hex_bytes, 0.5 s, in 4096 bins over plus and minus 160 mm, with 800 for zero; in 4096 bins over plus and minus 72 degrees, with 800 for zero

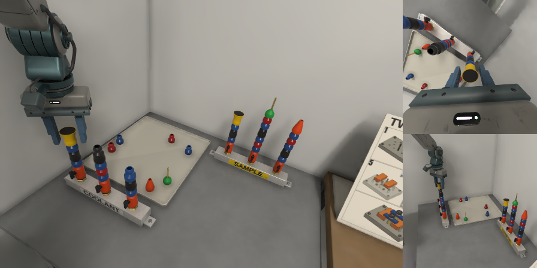R -259 343 389, 0 100 0, -96 0 -26, 44. Base. Camera 1335, 8 60 80, 99 -14 0

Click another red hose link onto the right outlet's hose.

7C97E05D58027F67F99A3800800800
